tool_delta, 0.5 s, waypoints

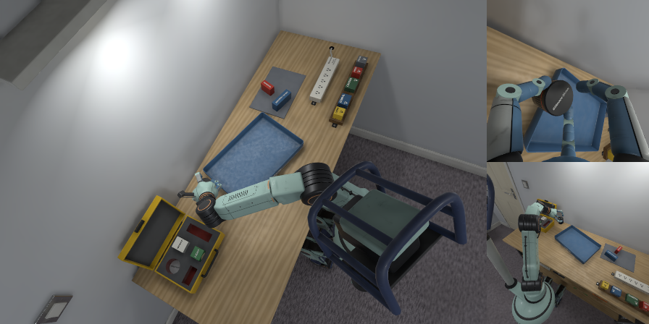R -313 1039 415, -32 64 69, 65 -39 66, 51, tips 0 -38 146, 20 12 143, -34 21 147. Base. Camera 2085, -13 90 43, 99 14 0

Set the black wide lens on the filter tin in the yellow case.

R507337406525515476485t500512497i500500500m511486496 B500500500
